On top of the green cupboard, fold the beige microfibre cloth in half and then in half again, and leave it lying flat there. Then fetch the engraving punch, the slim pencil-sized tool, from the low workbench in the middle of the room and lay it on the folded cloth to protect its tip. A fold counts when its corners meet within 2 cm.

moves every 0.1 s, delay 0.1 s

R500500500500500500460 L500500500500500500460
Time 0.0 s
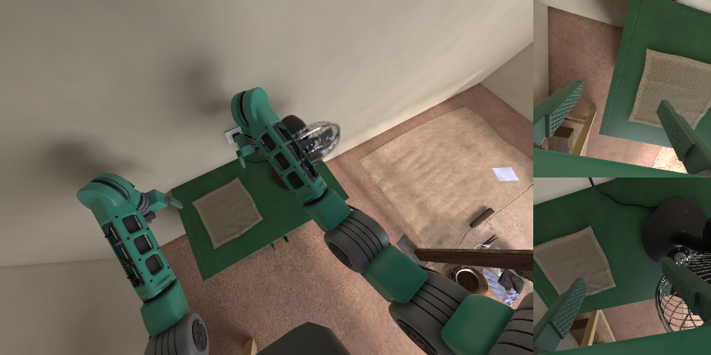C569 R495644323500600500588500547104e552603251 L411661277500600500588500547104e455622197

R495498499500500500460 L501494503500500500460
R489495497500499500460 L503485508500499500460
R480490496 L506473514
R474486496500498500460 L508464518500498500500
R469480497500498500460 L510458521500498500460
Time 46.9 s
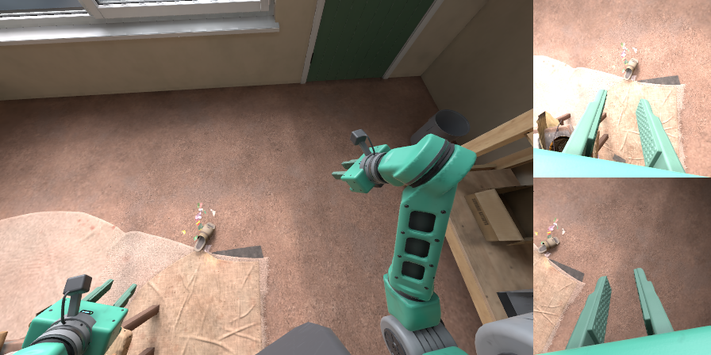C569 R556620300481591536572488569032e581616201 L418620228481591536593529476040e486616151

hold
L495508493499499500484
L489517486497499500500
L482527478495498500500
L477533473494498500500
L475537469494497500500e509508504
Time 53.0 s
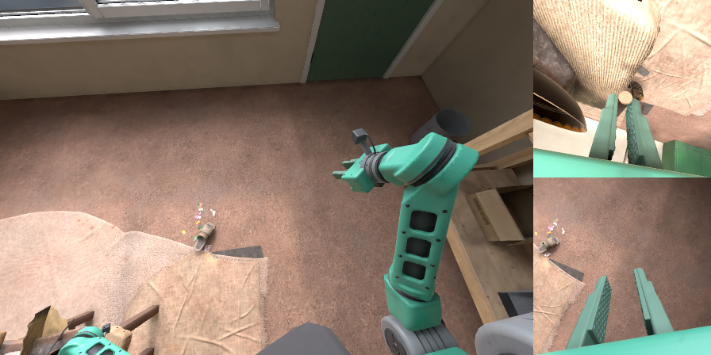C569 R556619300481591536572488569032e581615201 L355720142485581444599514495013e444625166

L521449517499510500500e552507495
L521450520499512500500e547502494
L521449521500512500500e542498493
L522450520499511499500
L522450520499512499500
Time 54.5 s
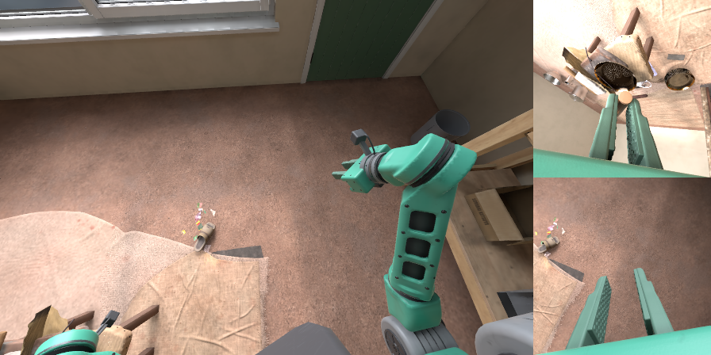C569 R556620300481591536572488569032e581615201 L382648182448580470566515426013e492619151

L513456539500521500500
L514455540500521500500
L514456539500521500500e487497502
L514456539500521500500e484499506
L514456539500521500500
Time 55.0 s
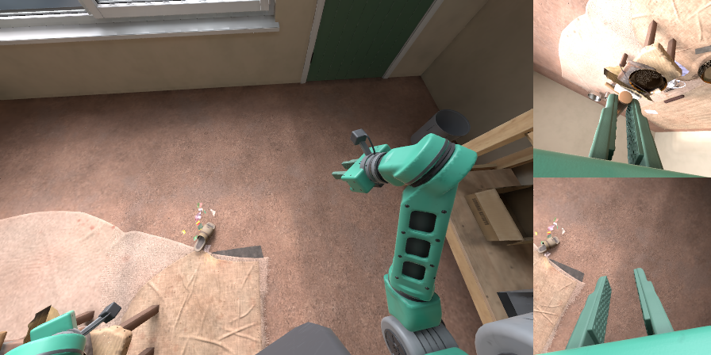C569 R556620300481591536572488569032e581615201 L389626202441580490535515408013e488616148

L515456539500520500500
L515457539500520500500
L515457539500520500500
L515458537500520500500
L513463533500517500500
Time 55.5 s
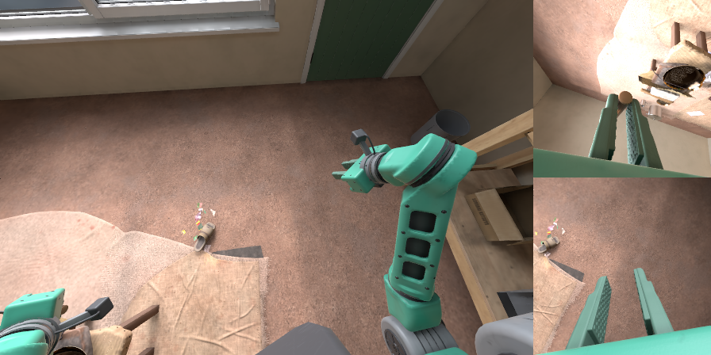C569 R556620300481591536572488569032e581616201 L397604221441580511501514401013e479613155

L511470526500514500500
L508478519500510500500
L504489510500506500500
hold
L500500500
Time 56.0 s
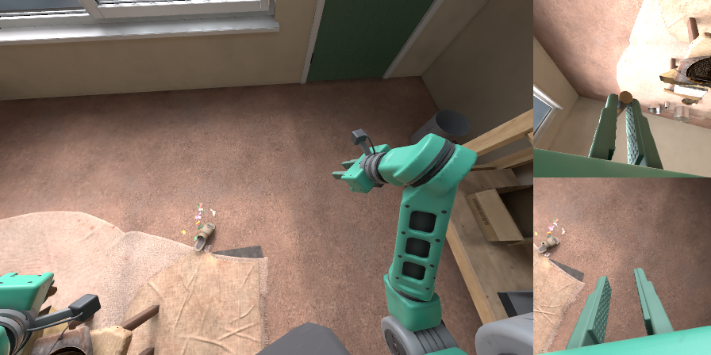C569 R556620300481591536572488569032e581616201 L402592232444580521482513403013e474608162

hold
hold
B498501503
B492504513
B484509528
B476513543
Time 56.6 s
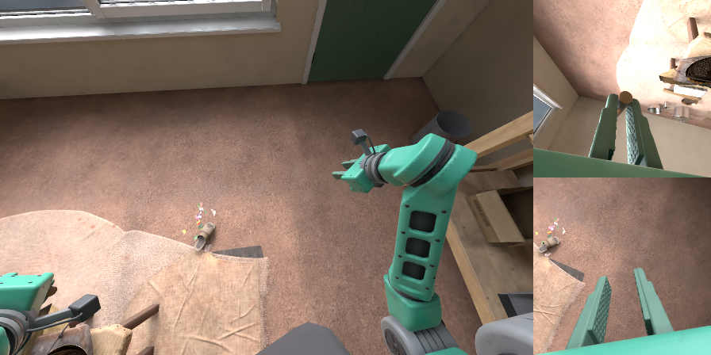C569 R556620301481591536572488569032e581616200 L401592232444580522482514403013e474608161

B468517555
B463519564
B459521571
L501500499 B457522574
B456523575
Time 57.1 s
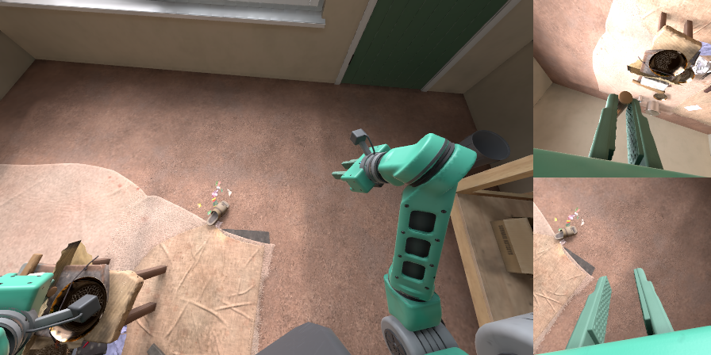C569 R556620300481591536572488569032e581615201 L401592231444580522482514403013e474608162

B458522572
B463519566
B468517557
B475514545
B482510531
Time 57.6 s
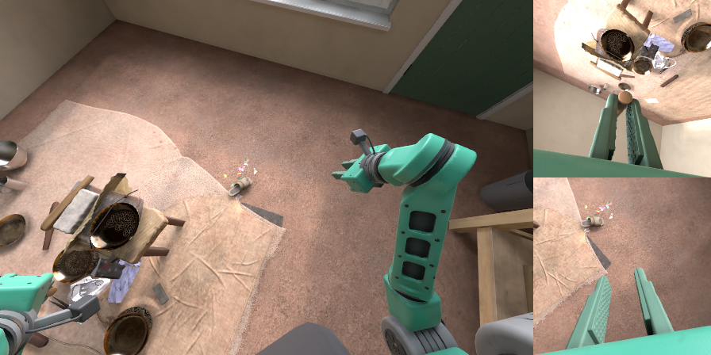C569 R556620300481591536572488569032e581615201 L402592231444580522482514403013e474608162

B490505518
B496504509
B496508514
B491518528
B484528544
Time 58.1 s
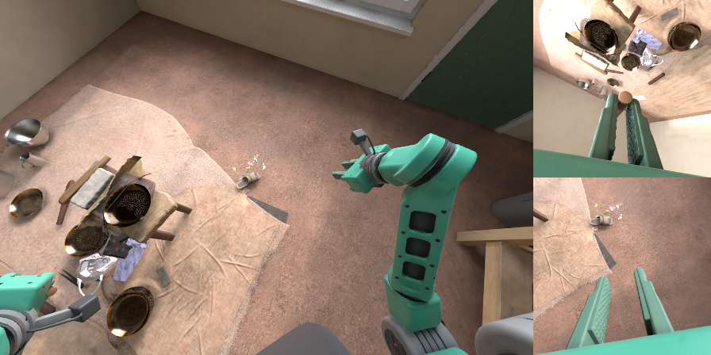C569 R556620301481591536572487569032e581616200 L402592232444580522482514403013e474608161

B478536556
B474541566
B473543571
B472545575
B473543571
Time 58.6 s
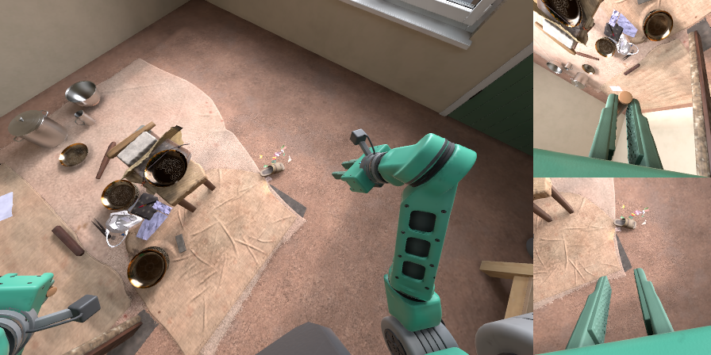C569 R556620300481591536572488569032e581616201 L402592232444580522482514403013e474608162

B474541566
B478535557
B484527545
B489518531
B495509515
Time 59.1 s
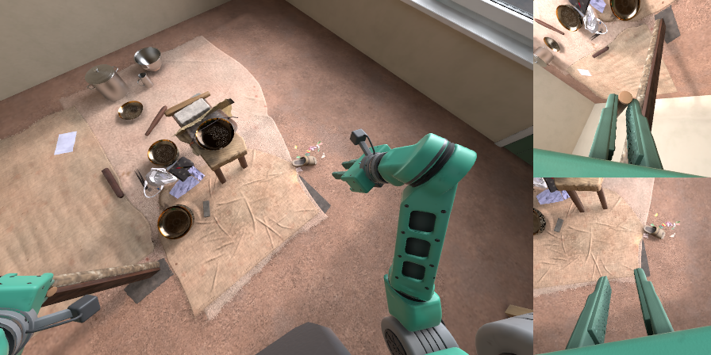C569 R555620300481591536572488569032e582615201 L401592231444580522482514403013e474608162

B498507509
B499514517
B498527534
B497540550
B495550561
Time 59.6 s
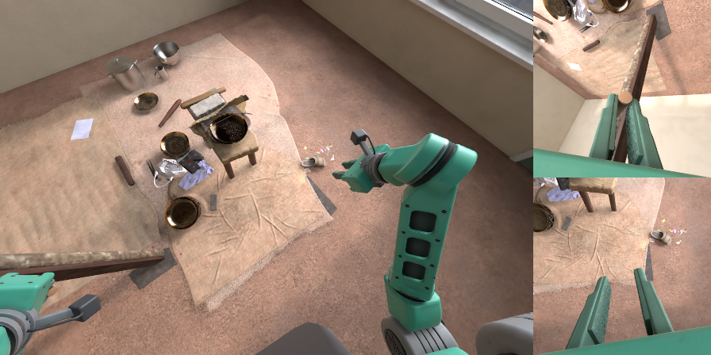C569 R556619301481591536572487569032e580616200 L402593232444580522482514403013e473608161

B493556568
B493558570
B493556569
B494552565
B495543554
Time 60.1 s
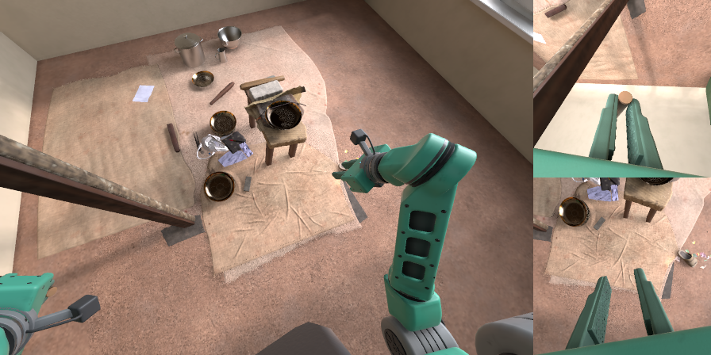C569 R556620300481591536572488569032e581615201 L402592231444580522482514403013e474608162

B496532540
B498519525
B500509512
B503510511
B507521522
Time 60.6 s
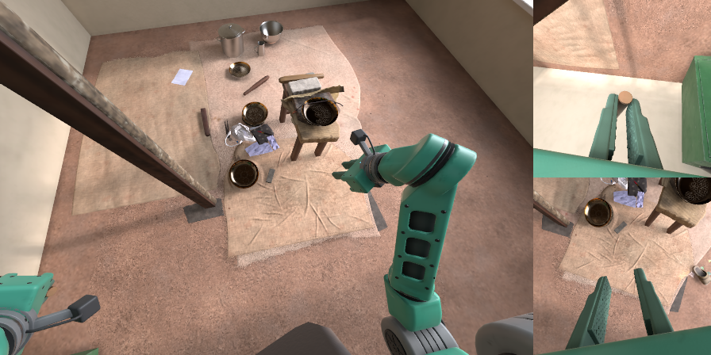C569 R556620300481591536572488569032e581615201 L401592231444580522482514403013e474608162

B511536538
B514548551
B516556559
B516559563
B516558562
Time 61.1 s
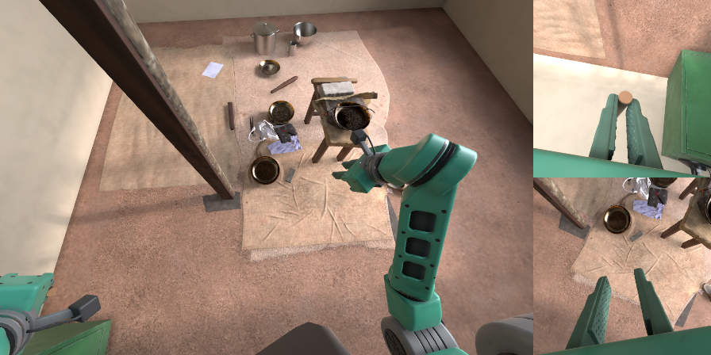C569 R556620300481591536572488569032e581616201 L401592231444580522482514403013e474608162

B515553556
B512544547
B509533535
B505518520
B503507509
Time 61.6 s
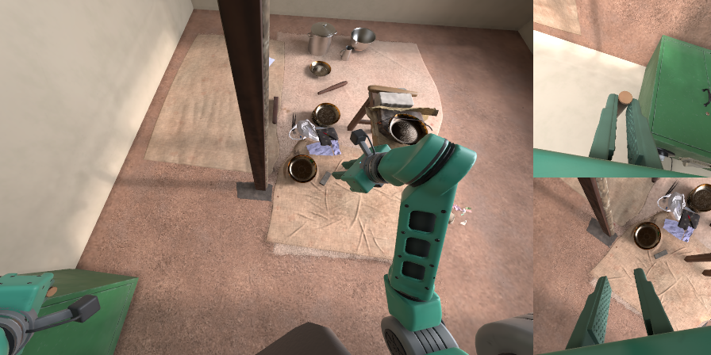C569 R555620300481591536572488568032e582616201 L401592231444580522482514403013e475608162

B507509510
B516520521
B524533534
B531543543
B534549548
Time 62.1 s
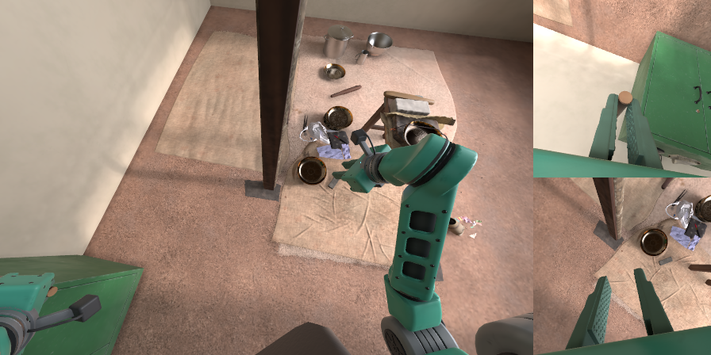C569 R556620300481591536572488569032e580615201 L402592231444580522482514403013e474608162

B535551551
B533548549
B530542542
B524533533
B516522523
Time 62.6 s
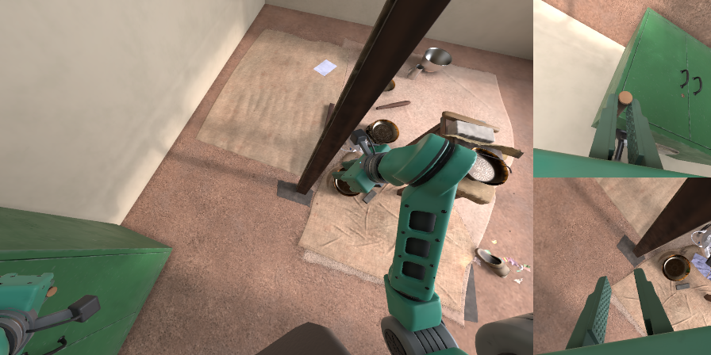C569 R555620300481591536572488569032e582616201 L401592232444580522482514403013e475608162

B507510511
B506506506
B514511511
B526521522
B536530531
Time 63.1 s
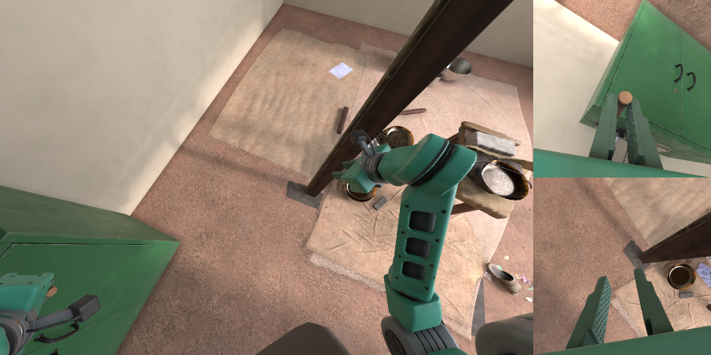C569 R556620300482592536572487569032e580615201 L402593231444580521482514403013e473608162

B543536536
B547540539
B546540539
B543537536
B537531531
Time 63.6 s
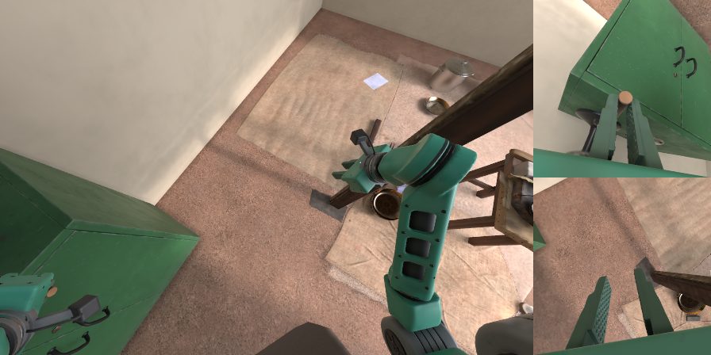C569 R556620300481591536572488569032e581616201 L402592232444580522482514403013e474608162

B528524524
B517514515
hold
hold
hold
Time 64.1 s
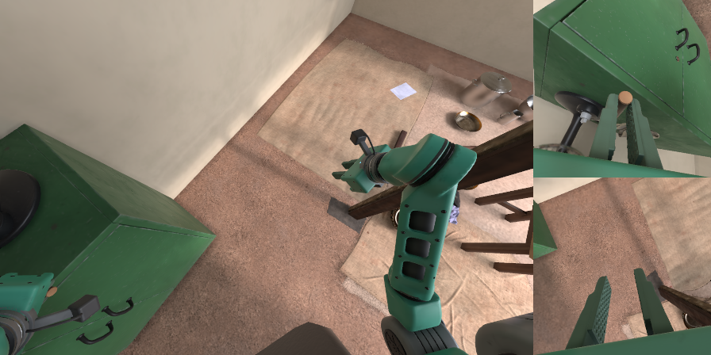C569 R555620300481591536572488569032e582616201 L401592232444580522482514403013e475608162

hold
hold
hold
hold
hold
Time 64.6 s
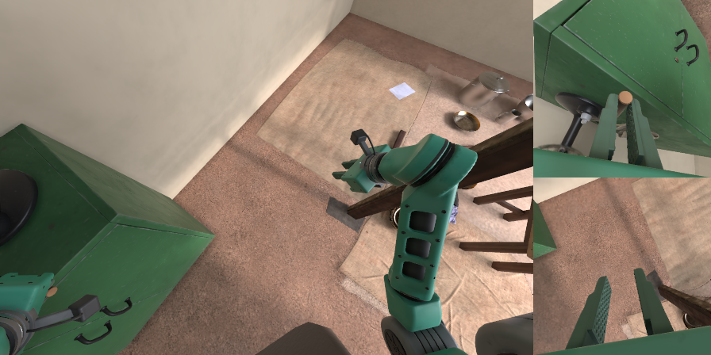C569 R556620300481591536572488569032e581616201 L401592232444580522482514403013e474608162

hold
hold
L488497497501498500500
L475493494502495501500
L461490491503492501500
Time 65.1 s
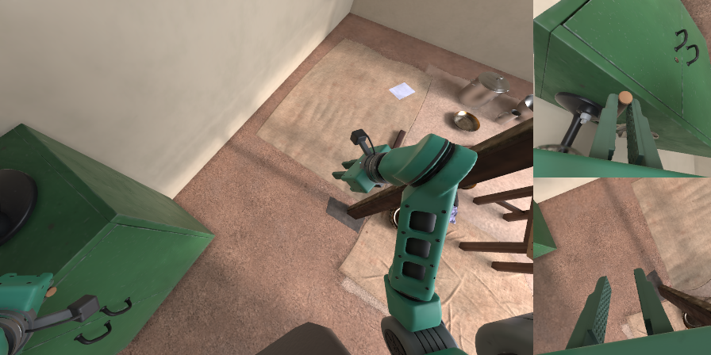C569 R556620300481591536572488569032e581615201 L400592231444580521483514402013e474608162

L452488489504490502500
L445489488505490502500
L443491489505490502500
L441493489505489502500
L440495490504489502500
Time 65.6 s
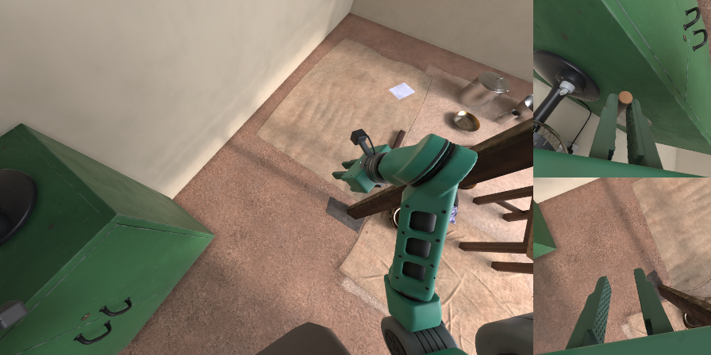C569 R556620300481591536572488569032e581615201 L376587226439578518498521402013e463607172

L441497491504490502500
L441499492504490502500
L445501493504490502500
L450502495504492502500
L461503497503494502500
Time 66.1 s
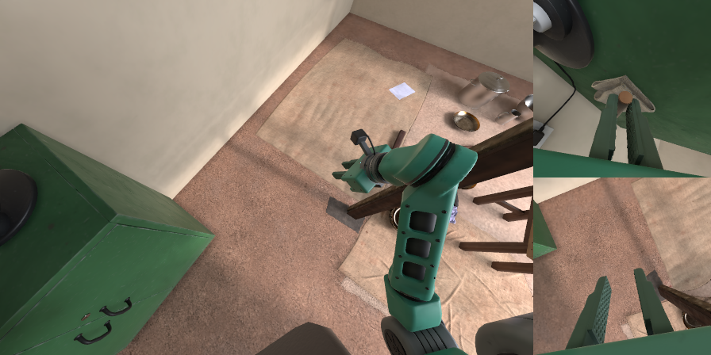C569 R556620300481591536572488569032e581616201 L347586222435575511515528405013e446603179

L473502498502495502500
L486502499
hold
hold
hold
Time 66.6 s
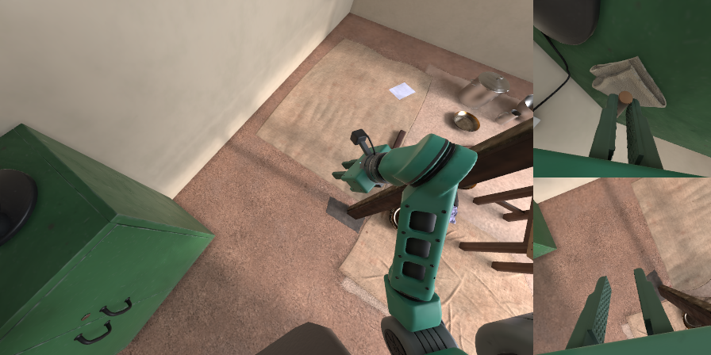C569 R556620300481591536572488569032e581616201 L334586221433573509521531407013e440602181

hold
L497504501
L494508502
L491513502501499500500
L490515502501498500500
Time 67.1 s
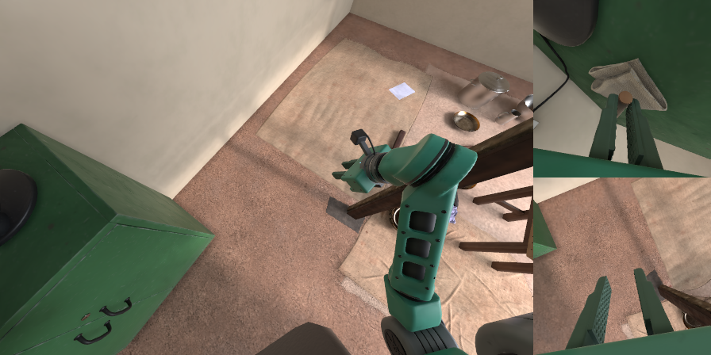C569 R556620300481591536572488569032e581615201 L333589221433574509521531407013e439602181

L490518503501498500500
L491519503
L493518502501499501500
L495515501
L497511501
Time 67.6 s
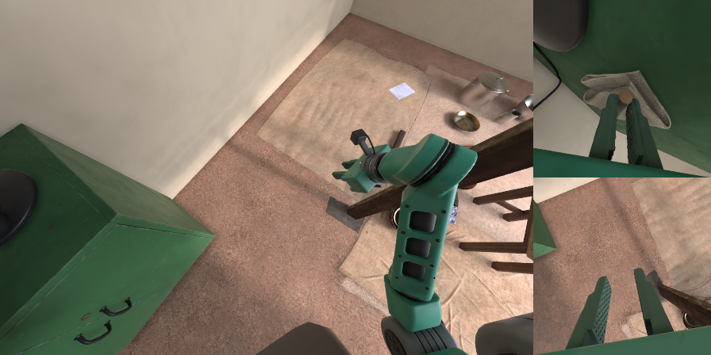C569 R556620300481591536572488569032e581615201 L328598222432573509524533408013e439605181

L498507501
hold
hold
hold
hold
L500500500500500499513
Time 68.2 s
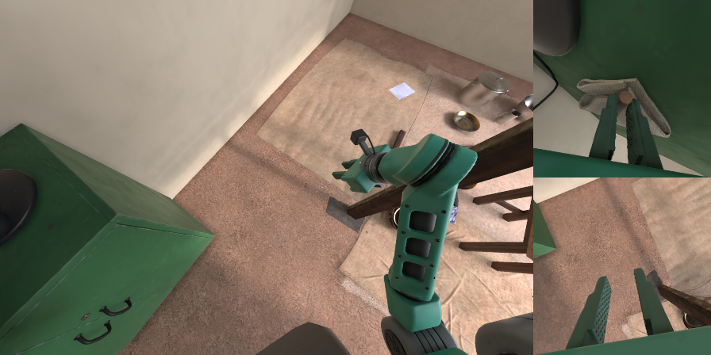C569 R556620300481591536572488569032e581615201 L328600223432573509524533409013e440607180

hold
L500500500500500500500
L500500500
hold
hold
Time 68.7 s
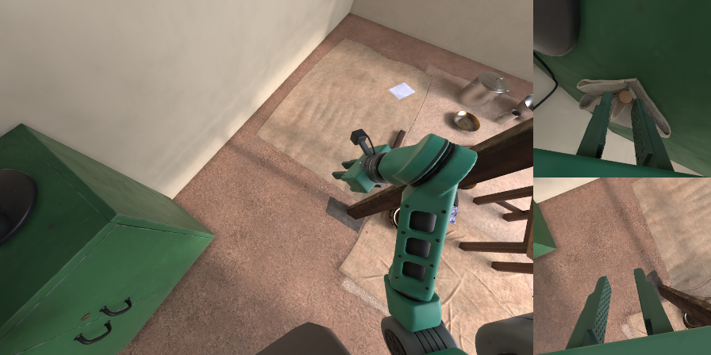C569 R556620300481591536572488569032e581615201 L328600223433573509524533409026e440607180

hold
hold
hold
hold
L503497500
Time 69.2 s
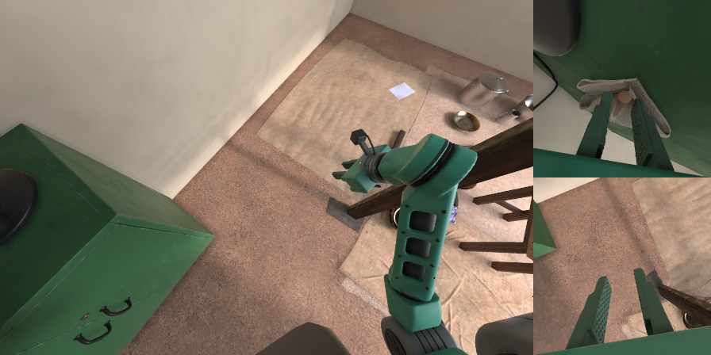C569 R556620300481591536572488569032e581615201 L328600223433573509524533409026e440607180

L507492499
L515485499
L522479498
Re500501500 L530474497e512494497
L536471496
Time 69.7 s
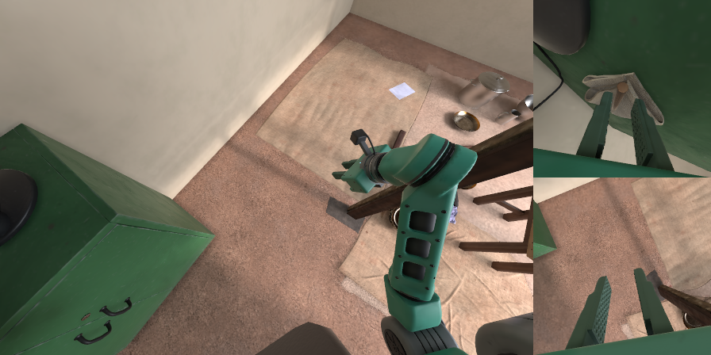C569 R556620300481591536572488569032e581616201 L335594222432573509524533409026e442606180

L541472496
L544473497
L544476497
L540480497
L533486498
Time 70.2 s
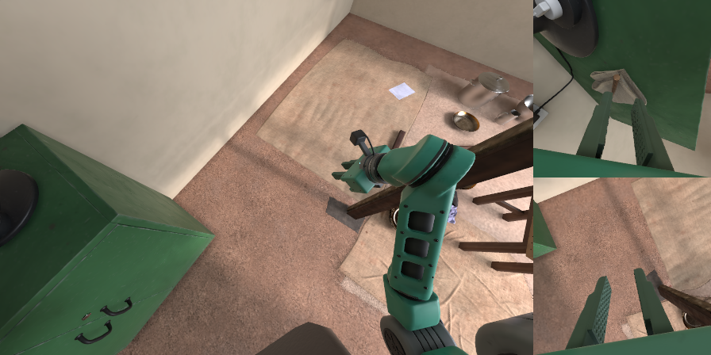C569 R556620300481591536572488569032e581616201 L355581220432573509524533409026e450604178

L525490499
L516494500
L507498500
hold
hold
